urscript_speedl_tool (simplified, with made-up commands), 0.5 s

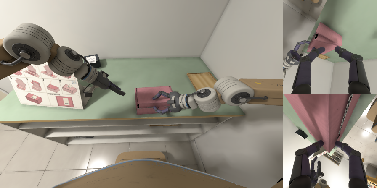R 73 422 277, -66 66 37, 4 52 -85, 30, tips 0 -25 146, 0 21 145. L -102 353 305, 53 82 22, -62 20 76, 25, tips 0 21 146, 0 -21 147. Base. Head -2 51. Camera 523, 0 78 63, 100 0 0

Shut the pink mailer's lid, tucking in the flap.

right: speedl(in_tool([0.021, 0.030, 0.025, -0.08, 0.01, 0.07]), a=5)
right: rq_move(173)
right: set_thumb([0.000, -0.008, 0.001])
right: set_index([0.000, 0.006, 0.001])
left: speedl(in_tool([0.000, 0.000, 0.000, 0.00, 0.00, 0.00]), a=5)
left: rq_move(203)
left: set_thumb([0.000, 0.000, 0.000])
left: set_index([0.000, 0.000, 0.000])
set_base([0.000, 0.000, 0.000])
set_head([0.00, 0.00])
